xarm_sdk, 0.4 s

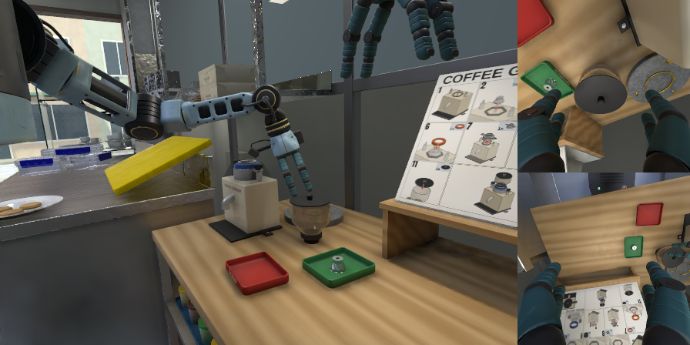R 565 -78 389, 0 0 -100, 0 100 0, 112, tips 19 -66 131, 19 66 131, -19 66 131, -19 -66 131. L 604 257 159, 30 -8 -95, 40 92 5, 112, tips 19 64 131, 19 -65 130, -19 -66 130, -19 64 130. Base. Camera 256 -387 324, 35 92 -18, 93 -36 -6
right.set_servo_cartesian([564.5, -78.5, 388.9, -179.9, -0.1, -180.0])
right.set_gripper_position(850)
right.move_thumb(18.6, -65.8, 131.2)
right.move_index(18.6, 65.7, 131.2)
right.move_middle(-18.6, 65.7, 131.2)
right.move_ring(-18.6, -65.7, 131.2)
left.set_servo_cartesian([604.0, 256.6, 159.4, 177.1, 17.8, 155.6])
left.set_gripper_position(850)
left.move_thumb(18.9, 64.0, 130.7)
left.move_index(18.6, -65.2, 130.1)
left.move_middle(-18.6, -65.6, 129.9)
left.move_ring(-18.6, 64.2, 130.5)
base.move(0.0, 0.0, 0.0)

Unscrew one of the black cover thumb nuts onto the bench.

right.set_servo_cartesian([564.3, -78.1, 389.1, -179.8, -0.1, -180.0])
left.set_servo_cartesian([569.6, 301.2, 205.6, 172.4, 8.2, 115.8])
left.set_gripper_position(618)
left.move_thumb(18.9, 46.9, 131.4)
left.move_index(18.6, -48.8, 131.3)
left.move_middle(-18.6, -48.2, 131.2)
left.move_ring(-18.6, 46.8, 131.2)
base.move(-0.1, 0.0, 0.0)
